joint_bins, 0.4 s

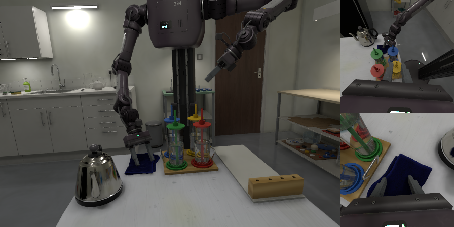R joints 15 16 -45 56 -23 -17 13, 471 -51 19, 35 44 -83, 79 -62 0, 60. L joints 63 92 -92 126 -38 20 39, 332 202 346, 8 -70 -71, -99 -12 0, 21. Torso joints 935. Base. Camera 1196 294 395, -93 -29 -22, -28 96 -4

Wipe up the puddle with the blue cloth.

129 148 137 127 111 144 128 139 128 128 128 129 128 127 128 49 128 128 128 128
